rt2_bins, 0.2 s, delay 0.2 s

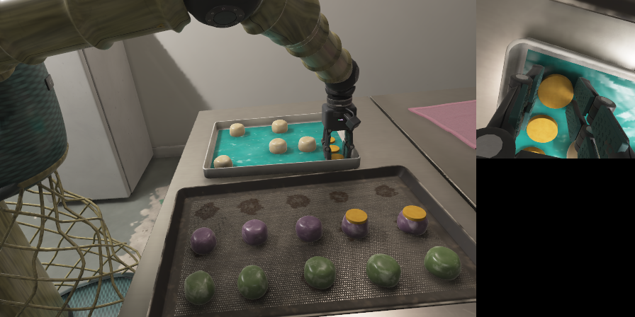R 888 -212 26, 0 0 -100, -93 36 0, 39. Base. Camera 407 -894 496, 23 84 -49, 94 -32 -11

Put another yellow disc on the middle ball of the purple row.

0 117 117 152 128 128 128 172 128 128 128
